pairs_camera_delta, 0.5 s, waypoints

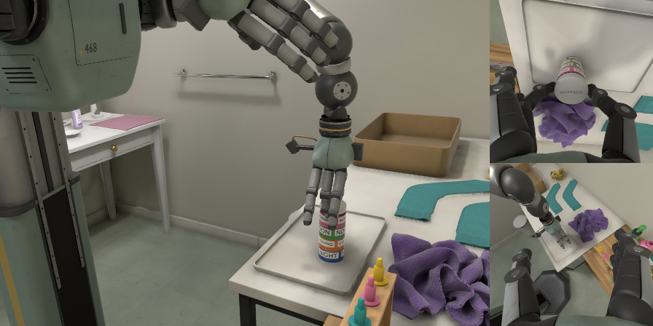R 47 -149 514, 65 47 60, 49 36 -80, 126, tips 0 -75 145, 23 74 147, 0 74 147, -23 74 147. L 178 84 809, 4 95 31, 47 -29 83, 44, tips 0 32 144, 23 -87 140, 0 -30 146, -23 -85 141. Camera 473, -4 -94 -33

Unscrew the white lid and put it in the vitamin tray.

R: position x=+0 y=+0 z=+0 rotation rx=+0.0 ry=+0.0 rz=+0.1 | L: position x=+1 y=+3 z=+2 rotation rx=-2.9 ry=-61.4 rz=-20.0 grip=-14 thumb thumb_x=+0 thumb_y=-25 thumb_z=-8 index index_x=+0 index_y=+8 index_z=+5 middle middle_x=+0 middle_y=+38 middle_z=-15 ring ring_x=+0 ring_y=+8 ring_z=+4
